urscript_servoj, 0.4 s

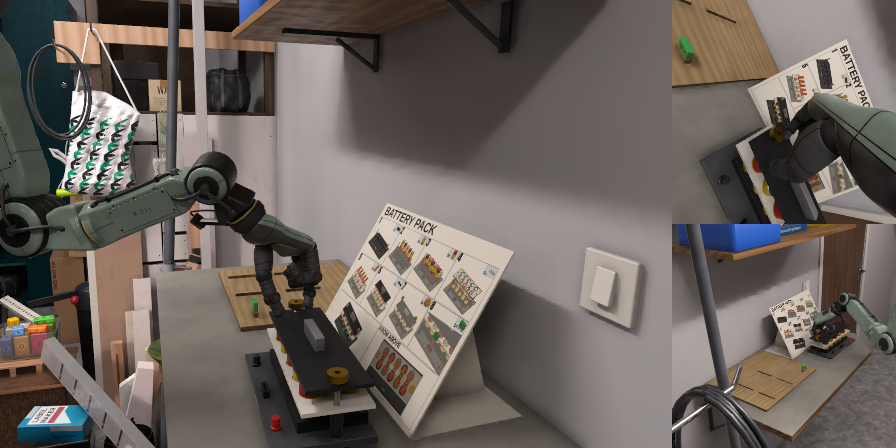R joints 70 9 104 19 -77 -56, 325 -495 120, -11 -30 -95, 95 -32 -1, 26, tips 20 27 149, 19 89 150, 8 54 88, -13 49 80. Torso joints 790. Base. Camera -422 -1006 453, 85 49 -20, 50 -87 2
servoj([1.2229, 0.1557, 1.8105, 0.3237, -1.3354, -0.9767])
rq_move(198)
set_thumb([0.020, 0.027, 0.149])
set_index([0.019, 0.089, 0.150])
set_middle([0.008, 0.054, 0.088])
set_ring([-0.013, 0.049, 0.080])
set_torso([0.790])
set_base([0.000, 0.000, 0.0000])

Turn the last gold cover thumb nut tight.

servoj([1.3417, 0.2173, 1.7427, 0.5451, -1.5598, -1.2216])
rq_move(204)
set_thumb([0.019, 0.027, 0.149])
set_index([0.020, 0.083, 0.150])
set_middle([0.008, 0.053, 0.088])
set_base([0.000, 0.000, -0.0007])
